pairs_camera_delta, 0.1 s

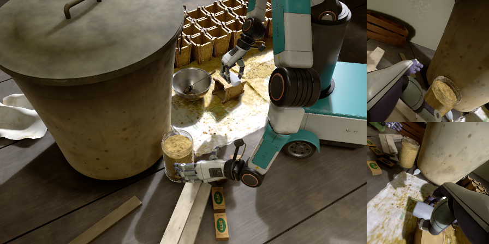R 208 -183 1606, 11 79 61, -94 28 -20, 35, tips 15 19 122, 24 68 123, 7 69 123, -8 29 66, -17 31 58. L 41 115 1272, -37 -29 88, 90 -34 27, 93, tips 15 32 109, 21 -125 104, 4 -126 109, -13 -126 105, -30 -120 82. Camera 1204, -4 -69 -72

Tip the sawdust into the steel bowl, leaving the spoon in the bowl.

R: position x=-4 y=+19 z=-16 rotation rx=-0.5 ry=-6.3 rz=-6.6 grip=-15 thumb thumb_x=+1 thumb_y=+9 thumb_z=-1 index index_x=-1 index_y=-6 index_z=-1 middle middle_x=+0 middle_y=-4 middle_z=-1 ring ring_x=+0 ring_y=+0 ring_z=-1 little little_x=+1 little_y=+0 little_z=+1 | L: position x=+0 y=+0 z=+0 thumb thumb_x=+0 thumb_y=+0 thumb_z=+0 index index_x=+0 index_y=+0 index_z=+0 middle middle_x=+0 middle_y=+0 middle_z=+0 ring ring_x=+0 ring_y=+0 ring_z=+0 little little_x=+0 little_y=+0 little_z=+0
